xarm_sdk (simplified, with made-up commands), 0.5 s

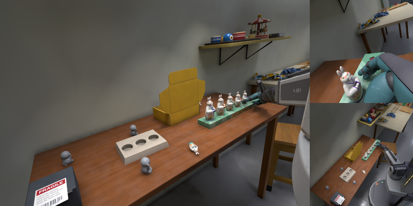R 342 -626 52, 83 -22 -52, -28 -96 -4, 58, tips 15 10 122, 23 83 123, 7 83 123, -8 31 78, -18 32 69. Base. Camera 198 450 415, 61 -72 -33, -78 -61 -10
arm.set_servo_cartesian([341.8, -625.9, 52.0, -175.6, -58.5, -19.8])
arm.set_gripper_position(534)
arm.move_thumb(15.2, 9.8, 122.3)
arm.move_index(23.5, 83.2, 123.1)
arm.move_middle(6.6, 83.4, 123.2)
arm.move_ring(-8.5, 31.2, 77.9)
arm.move_little(-17.5, 31.6, 69.3)
base.move(0.0, 0.0, 0.0)

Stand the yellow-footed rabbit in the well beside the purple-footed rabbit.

arm.set_servo_cartesian([322.5, -620.8, 55.8, -175.6, -58.5, -19.7])
arm.set_gripper_position(519)
arm.move_thumb(15.3, 11.3, 122.3)
arm.move_index(23.4, 82.9, 123.1)
arm.move_middle(6.6, 83.3, 123.2)
arm.move_ring(-8.6, 30.9, 77.3)
arm.move_little(-17.5, 32.2, 70.7)
base.move(0.0, -0.1, 0.0)
